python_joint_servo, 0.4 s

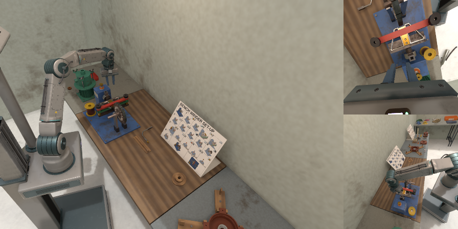R joints -74 38 -37 74 23 75 122, 419 465 1105, 0 0 -100, -100 -8 0, 28. Torso joints 558. Base. Camera 325 -854 2033, 30 67 -68, 94 -33 9
arm.servo_j([-1.300, 0.670, -0.652, 1.298, 0.399, 1.304, 2.137])
arm.gripper.move(0.028)
torso.move(0.558)
base.move(0.000, 0.000, 0.000)

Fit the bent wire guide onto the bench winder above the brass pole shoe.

arm.servo_j([-1.057, 0.651, -0.539, 1.390, 0.337, 1.194, 1.442])
